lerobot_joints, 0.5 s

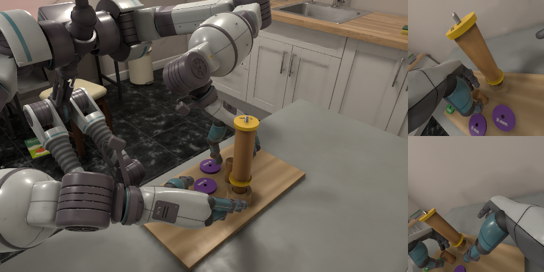R joints 92 49 -45 93 -76 48 -145, 847 -140 954, -15 87 -46, 98 18 1, 73, tips 22 -6 153, 21 120 155, 8 54 93. L joints 141 26 -102 106 69 -100 117, 760 30 904, -1 0 -100, -77 -64 0, 42, tips 21 -26 153, 33 -89 154, 9 -89 154. Torso joints 272. Camera 1159 -514 1411, -56 62 -55, 73 68 2
{"right_j1.pos": 92.3, "right_j2.pos": 49.2, "right_j3.pos": -44.7, "right_j4.pos": 93.0, "right_j5.pos": -75.5, "right_j6.pos": 47.9, "right_j7.pos": -144.7, "right_grip.pos": 62, "right_thumb_x.pos": 21.8, "right_thumb_y.pos": -6.3, "right_thumb_z.pos": 153.3, "right_index_x.pos": 21.5, "right_index_y.pos": 120.3, "right_index_z.pos": 154.6, "right_middle_x.pos": 8.4, "right_middle_y.pos": 54.4, "right_middle_z.pos": 93.0, "left_j1.pos": 141.1, "left_j2.pos": 26.3, "left_j3.pos": -101.7, "left_j4.pos": 106.3, "left_j5.pos": 68.9, "left_j6.pos": -99.5, "left_j7.pos": 117.4, "left_grip.pos": 36, "left_thumb_x.pos": 21.4, "left_thumb_y.pos": -26.4, "left_thumb_z.pos": 153.0, "left_index_x.pos": 33.3, "left_index_y.pos": -89.2, "left_index_z.pos": 154.3, "left_middle_x.pos": 9.1, "left_middle_y.pos": -89.0, "left_middle_z.pos": 154.2, "t1.pos": 272.2}

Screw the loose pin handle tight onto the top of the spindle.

{"right_j1.pos": 92.2, "right_j2.pos": 49.1, "right_j3.pos": -44.7, "right_j4.pos": 92.9, "right_j5.pos": -75.5, "right_j6.pos": 47.8, "right_j7.pos": -144.9, "right_grip.pos": 37, "right_thumb_x.pos": 21.7, "right_thumb_y.pos": 14.3, "right_thumb_z.pos": 153.2, "right_index_x.pos": 21.5, "right_index_y.pos": 99.5, "right_index_z.pos": 154.4, "right_middle_x.pos": 8.4, "right_middle_y.pos": 54.6, "right_middle_z.pos": 92.4, "left_j1.pos": 139.4, "left_j2.pos": 26.1, "left_j3.pos": -103.2, "left_j4.pos": 106.7, "left_j5.pos": 67.1, "left_j6.pos": -98.2, "left_j7.pos": 118.8, "left_grip.pos": 35, "left_thumb_x.pos": 21.6, "left_thumb_y.pos": -26.3, "left_thumb_z.pos": 152.9, "left_index_x.pos": 33.3, "left_index_y.pos": -89.3, "left_index_z.pos": 154.2, "left_middle_x.pos": 9.1, "left_middle_y.pos": -88.5, "left_middle_z.pos": 154.0, "t1.pos": 273.6}
